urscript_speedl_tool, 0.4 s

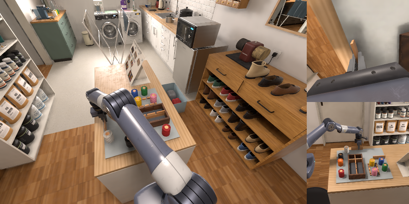R -325 704 541, 0 100 0, 96 0 29, 5. Base. Camera 748, 0 70 71, 100 0 0

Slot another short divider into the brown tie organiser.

speedl(in_tool([-0.020, 0.150, -0.100, 0.01, -0.03, 0.00]), a=5)
rq_move(255)
set_base([0.000, 0.000, 0.000])
